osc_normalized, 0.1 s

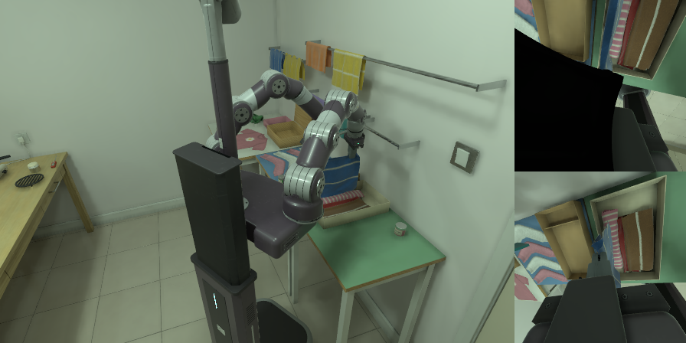R 622 -68 255, 21 11 -97, -53 -82 -21, 2. L 470 23 262, 10 17 -98, -53 -82 -20, 2. Base. Camera -573 -630 927, 61 61 -50, 68 -73 -6

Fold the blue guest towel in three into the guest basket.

[-0.008, -0.019, -0.021, -0.015, 0.008, -0.001, 0.93, -0.013, -0.024, -0.014, -0.005, 0.007, -0.001, 0.93, 0.000, 0.000, 0.000]
